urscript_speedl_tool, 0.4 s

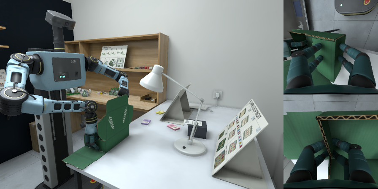R -244 448 757, 13 99 -7, 46 0 89, 0, tips 19 -5 129, 19 9 129, -19 5 129, -19 -9 131. L -183 399 959, -25 84 -47, 39 54 75, 41, tips 18 29 130, 19 -28 130, -19 -28 130, -19 28 130. Base. Camera 1212, 0 21 98, 100 -1 0

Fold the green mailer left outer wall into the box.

speedl(in_tool([0.000, 0.000, 0.000, 0.00, 0.00, 0.00]), a=5) # right
rq_move(255) # right
set_thumb([0.000, 0.000, 0.000]) # right
set_index([0.000, 0.000, 0.000]) # right
set_middle([0.000, 0.000, 0.000]) # right
set_ring([0.000, 0.000, 0.000]) # right
speedl(in_tool([0.000, 0.008, 0.027, -0.52, -0.01, 0.00]), a=5) # left
rq_move(140) # left
set_thumb([0.000, 0.022, 0.005]) # left
set_index([0.000, -0.041, 0.009]) # left
set_middle([0.000, -0.042, 0.010]) # left
set_ring([0.000, 0.040, 0.009]) # left
set_base([0.000, 0.000, 0.000])
